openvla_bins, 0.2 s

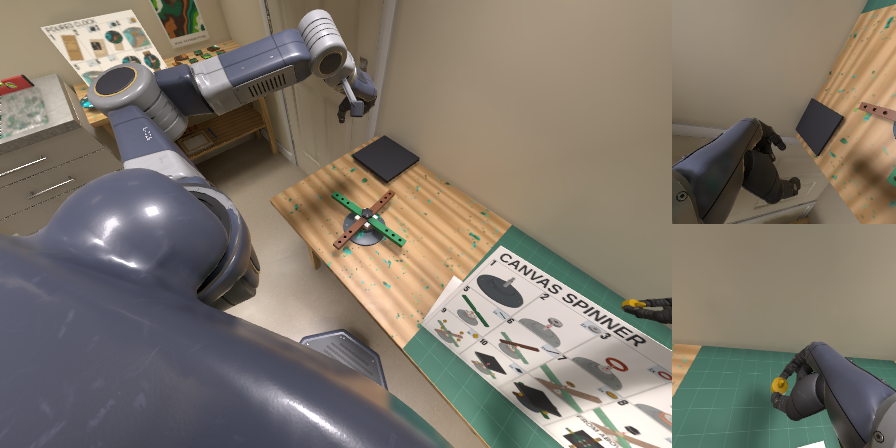R 626 171 463, -12 19 97, 95 -28 17, 10, tips 16 29 124, 15 64 125, 7 45 63, -10 44 56, -22 42 51. L 45 -288 594, -19 17 97, -88 41 -24, 30, tips 15 -16 124, 15 -77 125, 6 -44 74, -10 -40 66, -21 -39 60. Base. Head 34 57. Camera 676, 0 -54 -84

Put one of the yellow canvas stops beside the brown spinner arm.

100 107 140 129 125 122 0 128 128 128 128 128 128 128 128 128 128 128 128 128 128 128 128 128 128 128 128 128 79 128 128 128 128 128 128 128 128 128 128 128 128 128 128 128 128 128 128 128 128
